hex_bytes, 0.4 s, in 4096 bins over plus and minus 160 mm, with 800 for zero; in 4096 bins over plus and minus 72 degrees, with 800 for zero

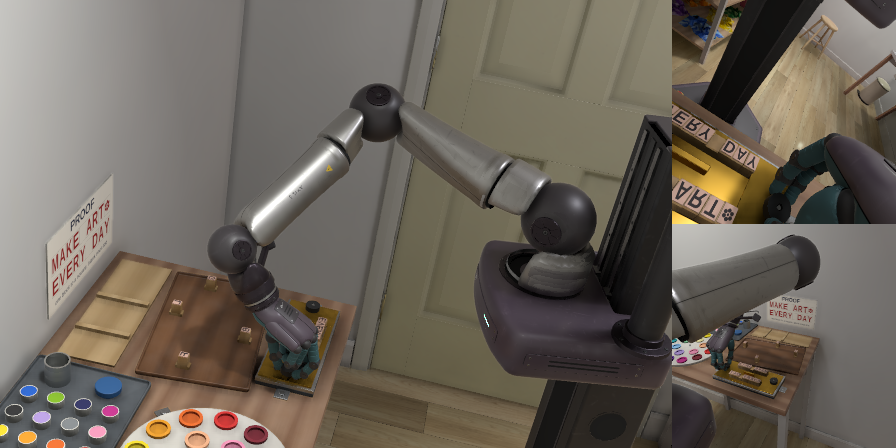R 60 970 1170, 0 100 1, 97 0 -26, 18, tips 15 30 124, 24 63 125, 6 63 125, -10 43 56, -22 42 51. Base. Camera 1005, 7 51 86, 99 -14 0

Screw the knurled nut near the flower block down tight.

80E7FA7FC7F57FC9FEBAD7E46F0842814893821800895825800800800800800800800800800
